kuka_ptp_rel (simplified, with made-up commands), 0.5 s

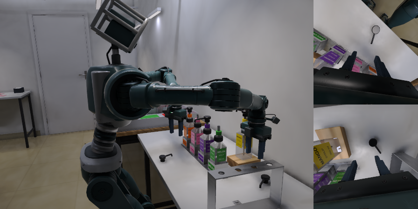R joints 93 43 -107 80 -84 76 28, 533 -266 119, -1 0 -100, 14 -99 0, 53. L joints 93 22 -102 124 -94 80 -54, 305 34 141, 1 0 -100, -41 91 -1, 53. Torso joints 397. Base. Camera -68 -1010 524, 25 94 -21, 96 -26 -4

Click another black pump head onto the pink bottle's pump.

R: PTP_REL {A1 -7.02, A2 -3.72, A3 0.85, A4 -13.98, A5 0.20, A6 -4.09, A7 -30.44}
L: PTP_REL {A1 -9.99, A2 -6.44, A3 -8.31, A4 4.24, A5 -15.39, A6 -1.84, A7 27.17}
